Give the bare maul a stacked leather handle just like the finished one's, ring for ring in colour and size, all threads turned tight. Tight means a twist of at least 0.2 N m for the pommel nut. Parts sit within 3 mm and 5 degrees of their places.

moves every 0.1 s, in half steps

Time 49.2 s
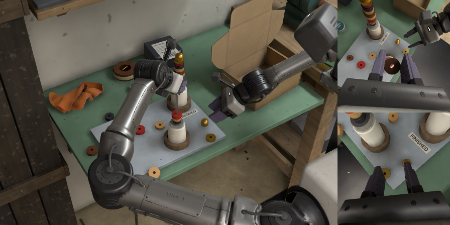C544 R533773534430571503504500600040e639707543 L505732524539571559584500445031e467713419

L506506509
L503514502
L501518498
L500524500
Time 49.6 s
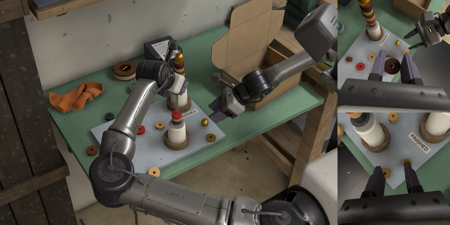C544 R533773534430571503504500600040e639707543 L506734525539571559584500445031e467714420

L500526500
L500518500
hold
hold
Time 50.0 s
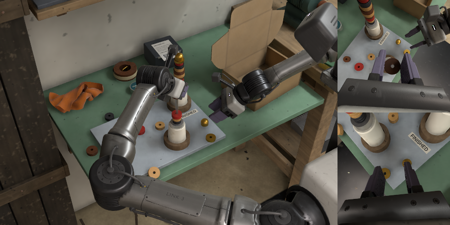C544 R533773534430571503504500600040e639707543 L506738525539571559584500445031e467716419

hold
L500508500
L500520500
L500538500
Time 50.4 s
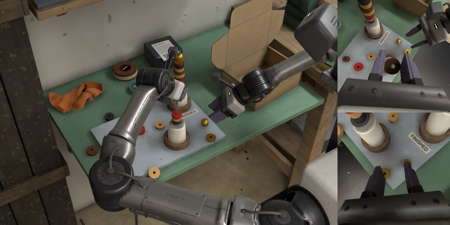C544 R533773534430571503504500600040e639707543 L506741525539571559584500445031e467717419

L500554500
L500564500
L500564500
L500548500
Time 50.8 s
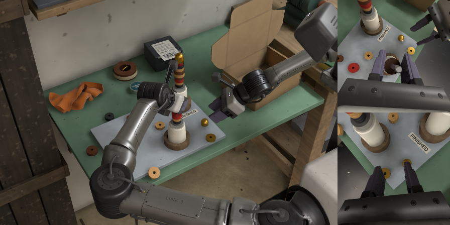C544 R533773534430571503504500600040e639707543 L506752525539571559584500445031e466723419

L500530500
L500514500
L500504500
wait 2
L500502500500500500532
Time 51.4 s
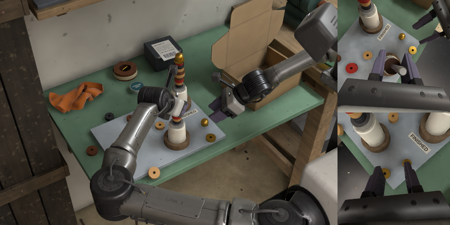C544 R533773534430571503504500600040e639707543 L506756525539571559584500445031e467725419

hold
hold
hold
hold
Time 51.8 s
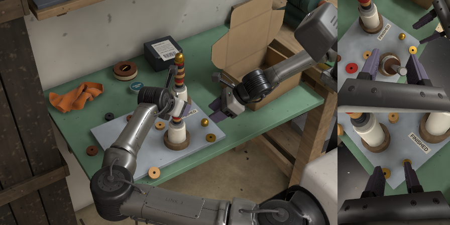C544 R533773534430571503504500600040e639707543 L506757525539571559584500445054e467725419

L498500499
L496494492497506501500
L487488484496514502500
L472490474494530506500
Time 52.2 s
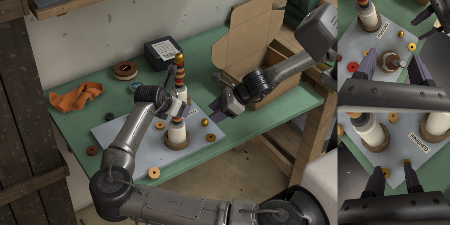C544 R533773534430571503504500600040e639707543 L504755523542572555579500439063e466725418

L457498464492546509500
L456510458491560511500
L460522459489566512500
L468528457490570515500e508498524
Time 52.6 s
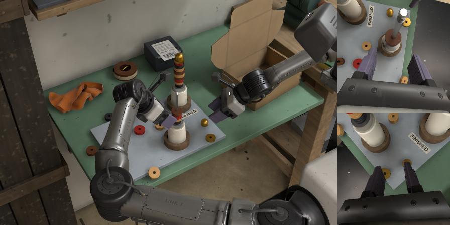C544 R533773534430571503504500600040e639707543 L495758514554579528546500411063e467726419

L475528454492570519500
L480528451494570520500
L483530450497570519500
L486530450499570519500
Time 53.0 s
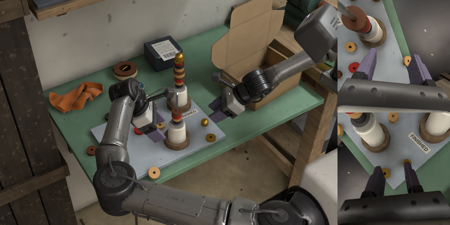C544 R533773534430571503504500600040e639707543 L491763505551586502503500400063e468726423

L487530448501570520500
L489534447504570519500
L489538447505570518500
L490546450509570516500e493502478
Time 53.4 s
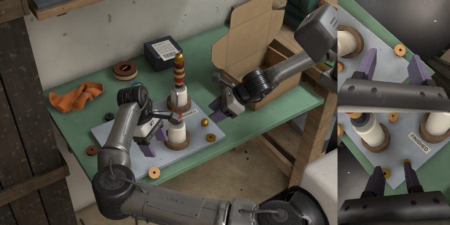C544 R533773534430571503504500600040e639707543 L488771493531593481447500415063e467726421

L489554455510568514500
L493556464511560512500
L497556472509550508500
L501544481507534504500
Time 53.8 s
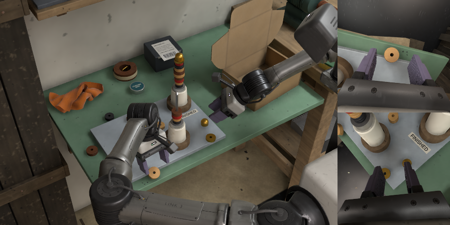C544 R533773534430571503504500600040e639707543 L487782486516596478419500441063e466729416

L502530489503518502500
hold
L500504500
hold
hold
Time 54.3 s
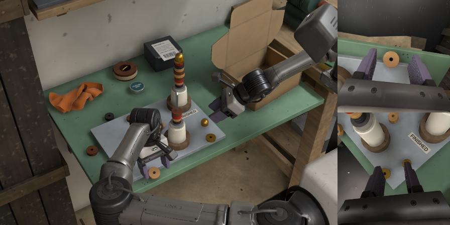C544 R533773534430571503504500600040e639707543 L487786485513597478415500447063e466730415

L502516501502500501460
L503532502502500501460
L504536501500500500460
L502526501500500500460
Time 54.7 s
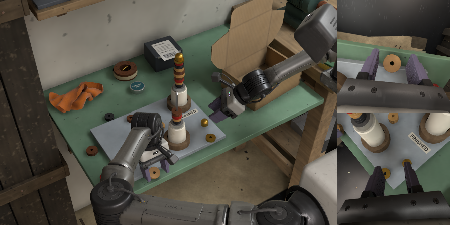C544 R533773534430571503504500600040e639707543 L488790485513597479415500447055e466733415

L500514500500500500460
L500506500500500500460
hold
hold
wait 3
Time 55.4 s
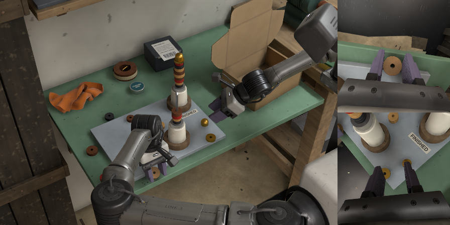C544 R533773534430571503504500600040e639707543 L488792485513597479415500447036e466734416

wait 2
L503490499498498499500
L505476503497494498500
L509454516495488497500
L511436531492482494500
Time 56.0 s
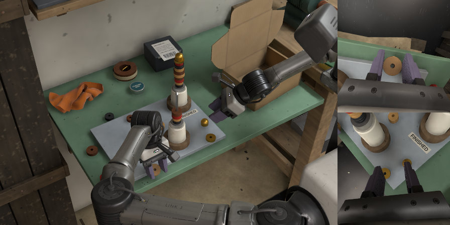C544 R533773534430571503504500600040e639707543 L488789485515596478417500445036e467732417

L509426544489474491500
L506424549486468488500
L502428547486466486500
L499432545487466487500e516470544
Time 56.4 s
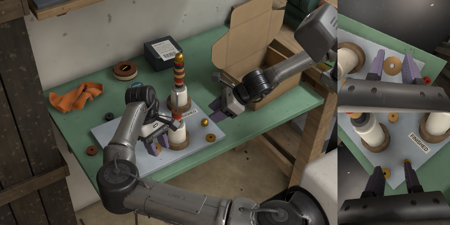C544 R533773534430571503504500600040e639707543 L490772496529592473432500427036e470727427

L497436541488466485500
L495436540488466485500
L494436537489466483500
L496436538492466483500
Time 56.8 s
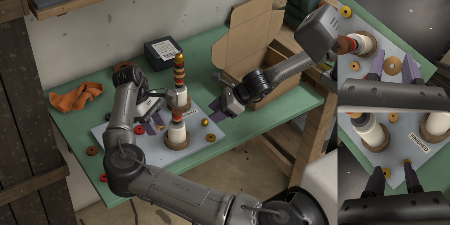C544 R533773534430571503504500600040e639707543 L489758504545586475452500412036e473722434

L499436538492464483500
L505432539492464483500
L514430543495466482500
L525432546498468482500
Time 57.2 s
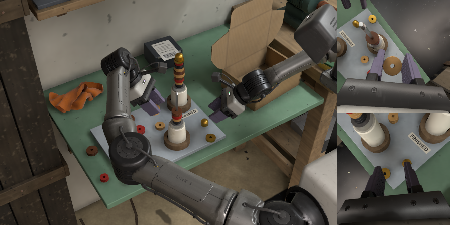C544 R533773534430571503504500600040e639707543 L490744513561578485476500403036e476718440

L538440544498472484500
L544452542499476487500
L538468530498486492500
L524484518499492494500
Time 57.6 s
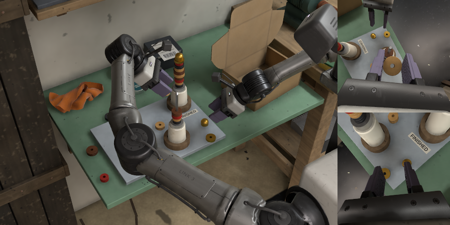C544 R533773534430571503504500600040e639707543 L498733521570571495493500400036e479715445

L512494508
hold
hold
L500500500
L502500501
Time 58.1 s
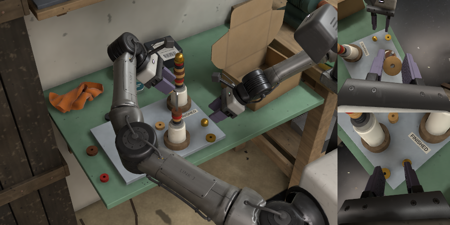C544 R533773534430571503504500600040e639707543 L500732522571570496494500400036e480715445

L512498501
L524498499
L530500498
L528504497e495496489
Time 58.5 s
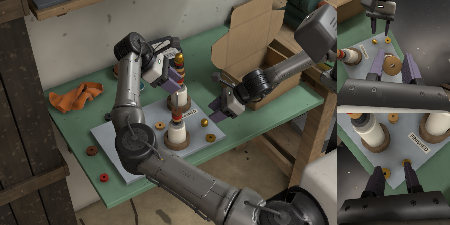C544 R533773534430571503504500600040e639707543 L504732522571571496494500400036e479716445

L520504499e497496498
L510506499
L504512501
L501522498
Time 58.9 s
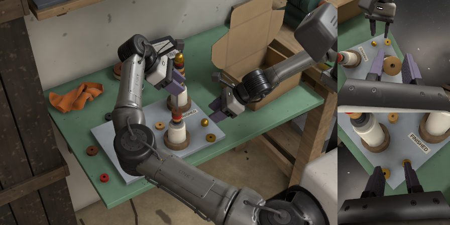C544 R533773534430571503504500600040e639707543 L507734522571571496494500400036e479716444

L500524500
L500524500
L500516500
hold
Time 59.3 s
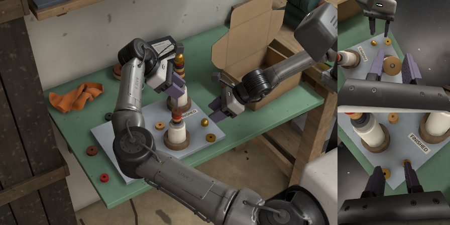C544 R533773534430571503504500600040e639707543 L507737522571570496494500400036e478718443

hold
L500504500
L500494500
L502492501
L500494500
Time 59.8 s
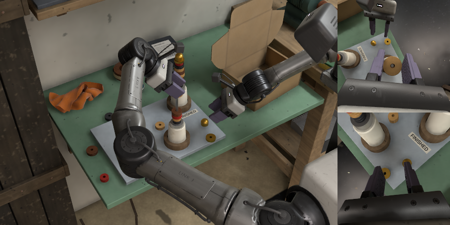C544 R533773534430571503504500600040e639707543 L507736522571571496494500400036e479717444

L500508500
L500518500
L500514500
hold
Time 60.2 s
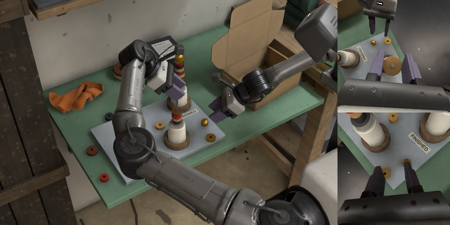C544 R533773534430571503504500600040e639707543 L507738522571570496494500400036e479718443

L500500500
hold
L500502500
L500508500
L500516500
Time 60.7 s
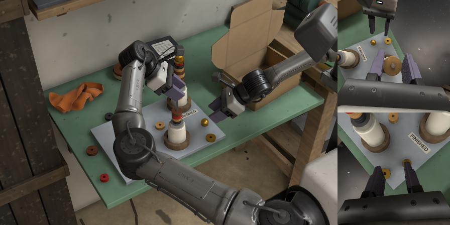C544 R533773534430571503504500600040e639707543 L507740522571571496494500400036e478719443

L500530500
L500544500
L500554500
L500552500
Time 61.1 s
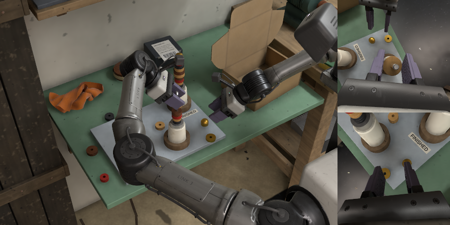C544 R533773534430571503504500600040e639707543 L507748522571570496494500400036e478723443

L500540500
L500526500502500501500
L500512500
hold
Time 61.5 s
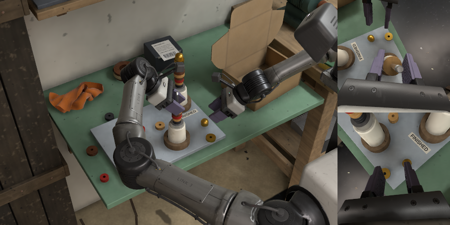C544 R533773534430571503504500600040e639707543 L507754522571571496494500400036e478726442

hold
L500500500
L500500500500500500528
hold
L500502500
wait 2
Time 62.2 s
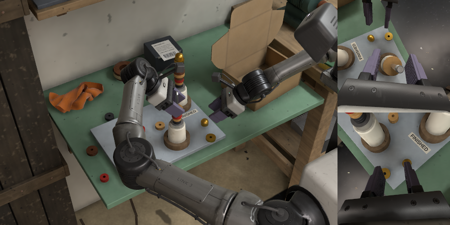C544 R533773534430571503504500600040e639707543 L507754522571571496494500400055e478727442

hold
L497498501
L490494501500494500500
L478490500500486500500
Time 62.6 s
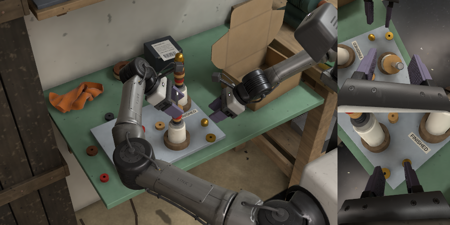C544 R533773534430571503504500600040e639707543 L506753522571571498497500400064e478726442

L459490497500468500500
L444494494500450500500e463490440
L435502493500436500500
L435506493500430500500
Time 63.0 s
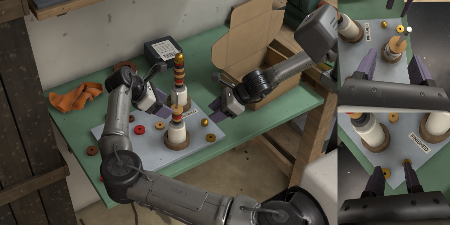C544 R533773534430571503504500600040e639707543 L494753521566571525535500406064e471725431

L440510496500428500500
L445514497500428500500
L446514498500428500500
L446514498500426500500
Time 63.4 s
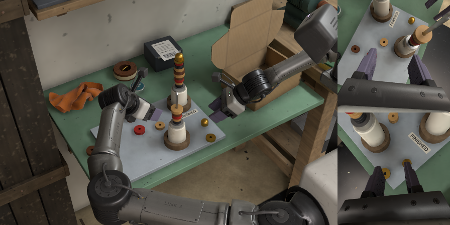C544 R533773534430571503504500600040e639707543 L482756521544571554578500437064e465725415

L451514498502426501500
L451516498500426500500
L453518498501428498500
L453516498501430498500
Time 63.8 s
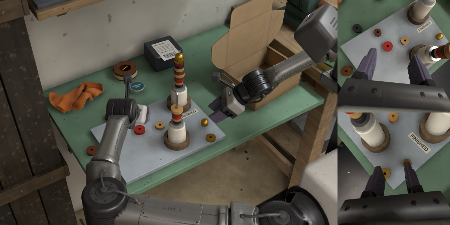C544 R533773534430571503504500600040e639707543 L473759520515571569598500479064e463721407

L455516499500430500500e500478500
L453516498500428500500e502486508
L455518496500428500500
L453520495500426500500
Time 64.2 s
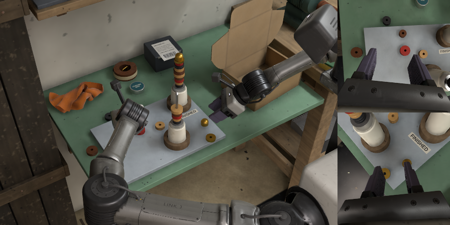C544 R533773534430571503504500600040e639707543 L462763519475571566593500536064e464718408

L455518496502424501500
L453518495502424501500
L454522493500426500500e513506552
L453524491500426500500
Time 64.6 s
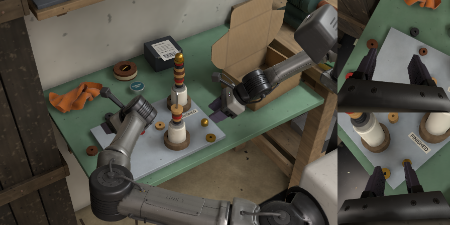C544 R533773534430571503504500600040e639707543 L453767518447571547567500574064e466721417

L455522492500426500500
L456524490498426499500
L456526490498426499500
L456530487500426500500
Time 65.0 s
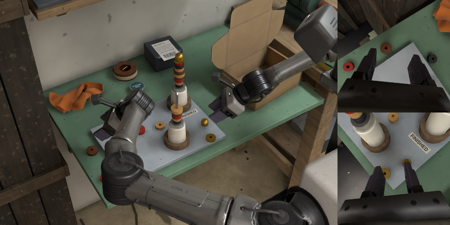C544 R533773534430571503504500600040e639707543 L442772516430571509512500599064e471725430

L456534487500426500500
L454538486500426500500
L457542486500434500500
L462544484498444499500
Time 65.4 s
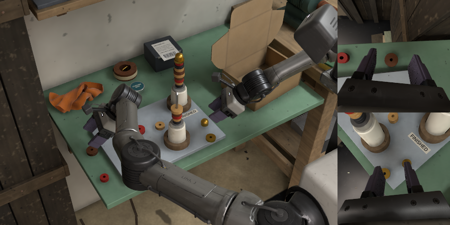C544 R533773534430571503504500600040e639707543 L433780513434571474463500593064e481731445

L473540487498458499500
L486530493500474500500
L493518496500488500500
hold
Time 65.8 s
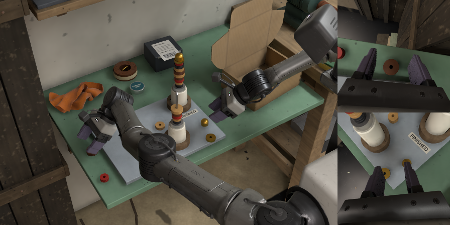C544 R533773534430571503504500600040e639707543 L430786512440571463447500585064e490736456

hold
hold
L502516504500500500460
L504532505500500500460
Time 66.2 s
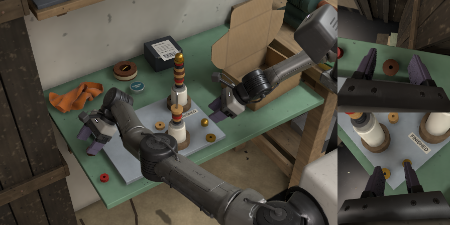C544 R533773534430571503504500600040e639707543 L430787512440571463447500585064e492737457

L505536503500502500460
L503528499
L498514499500500500460
L500506500500500500460
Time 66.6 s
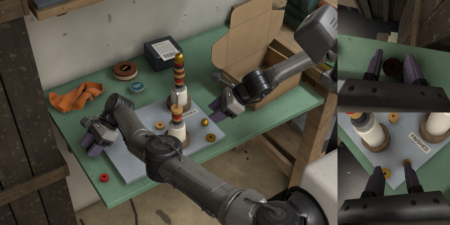C544 R533773534430571503504500600040e639707543 L430793512440571463448500585043e495741459

L502502501500500500460
L500500500500500500490
L500500500500500500490
L500500500500500500490
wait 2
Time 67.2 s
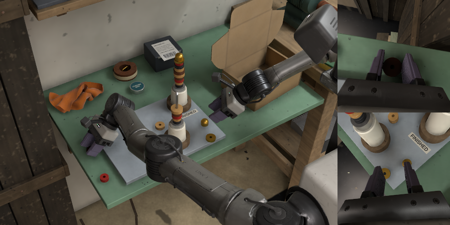C544 R533773534430571503504500600040e639707543 L430793512440571463447500585036e495741459

hold
hold
L502490501500502500500
L507478500500506500500
L517460497500512500500
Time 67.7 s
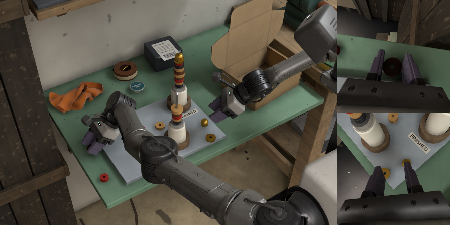C544 R533773534430571503504500600040e639707543 L432790512438570465450500587036e491739456

L527448492500516500500
L542442492501524498500
L555440489501532498500
L561440488500538500500
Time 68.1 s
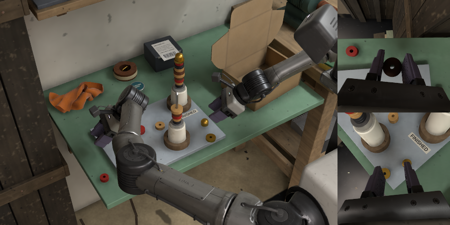C544 R533773534430571503504500600040e639707543 L440779511434571476465499594036e478731442

L558444488498540499500
L554450491498538499500e471462450
L553454492500538500500
L550456493500540500500
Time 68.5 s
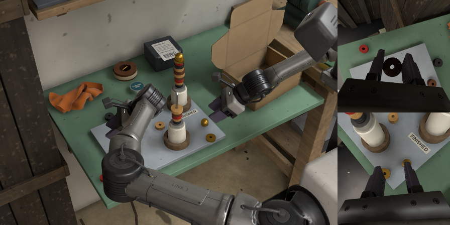C544 R533773534430571503504500600040e639707543 L452768508429570495493500600036e471723431

L548458493498540499500
L548456496500540500500
L547456498500540500500
L548458496500538500500
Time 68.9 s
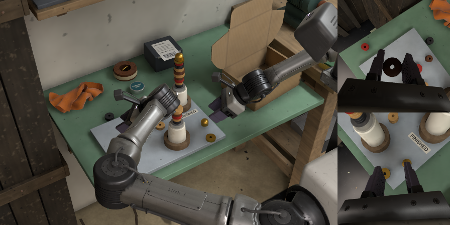C544 R533773534430571503504500600040e639707543 L463758507431570518526500597036e468718423

L547458498500538500500
L549458499500540500500
L549456499500540500500e493474471
L552456501498538499500
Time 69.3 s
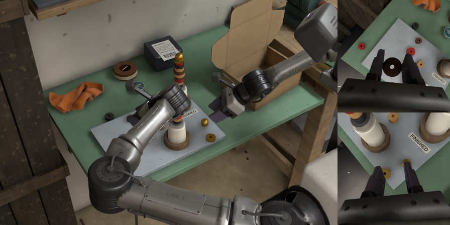C544 R533773534430571503504500600040e639707543 L473750507438570535550500587036e466714417

L553454504498538499500
L557454509500538500500
L560454511501540498500
L568454521501540498500
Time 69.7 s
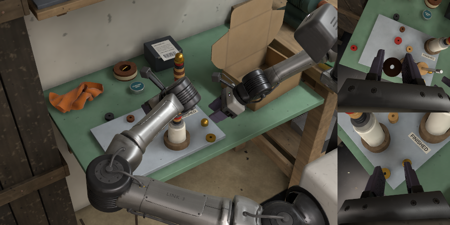C544 R533773534430571503504500600040e639707543 L486739508453571553574500567036e466710414

L574458530500538500500e510472521
L574468540500534500500
L569478544500528500500
L552488537500520500500
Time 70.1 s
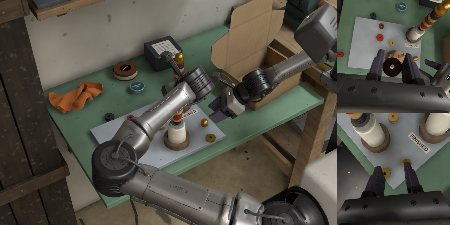C544 R533773534430571503504500600040e639707543 L501733517466571562588500548036e468705421

L537494524500512500500
L518498512
hold
hold
hold
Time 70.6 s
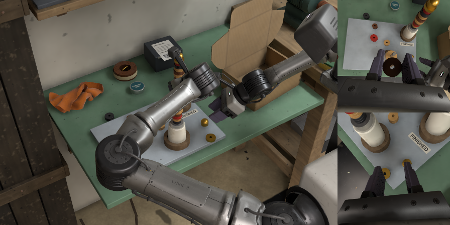C544 R533773534430571503504500600040e639707543 L505732519468571563589500545036e470705425

hold
L494500513
L491500525
L490500529
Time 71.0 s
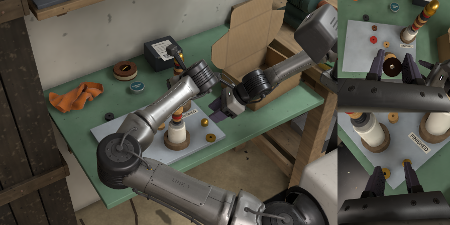C544 R533773534430571503504500600040e639707543 L504732521468571563589500545036e471705426

L489500527
L491504518
L495508511
L499514504
